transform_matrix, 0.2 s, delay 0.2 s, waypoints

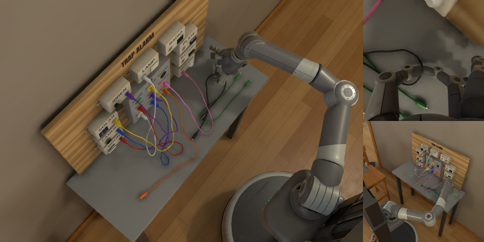R 700 -152 20, 32 21 -92, 66 -75 6, 0, tips 0 -12 159, 30 117 164, 0 6 161, -30 116 164. Base. Camera 234 574 1490, 26 -28 -92, -70 -71 3
matrix: 0.678 0.661 0.321 0.700 0.629 -0.748 0.212 -0.152 0.380 0.058 -0.923 0.020; gripper: 0.000; thumb: 0.000 -0.012 0.159; index: 0.030 0.117 0.164; middle: 0.000 0.006 0.161; ring: -0.030 0.116 0.164
base: 0.000 0.000 0.000

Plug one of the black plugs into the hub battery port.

matrix: 0.680 0.663 0.315 0.693 0.632 -0.747 0.207 -0.224 0.372 0.058 -0.926 0.050; gripper: 0.001; thumb: 0.000 -0.008 0.155; index: 0.030 0.104 0.172; middle: 0.000 -0.004 0.155; ring: -0.030 0.103 0.173
